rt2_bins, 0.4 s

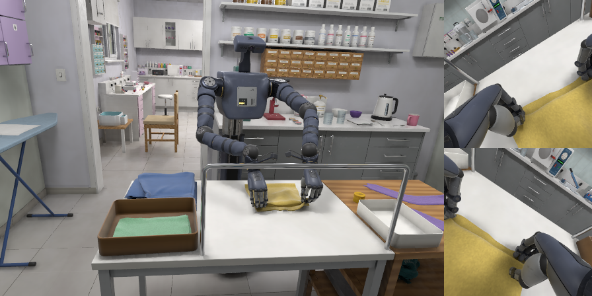R 692 -128 26, 0 14 -99, 99 -16 -3, 20, tips 15 28 124, 21 64 126, 3 64 126, -13 67 122, -29 69 110. L 735 50 40, -2 -14 -99, -98 17 0, 0, tips 16 -39 122, 20 -46 124, 4 -48 126, -13 -47 121, -28 -49 109. Base. Camera 1665 -623 614, -91 28 -31, 28 96 4

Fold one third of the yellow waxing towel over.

0 130 128 134 128 128 128 165 128 129 128 128 132 128 128 128 128 129 129 128 128 130 127 128 128 128 128 128 128 255 128 128 128 128 128 128 128 128 128 128 128 128 128 128 128 128 128 128
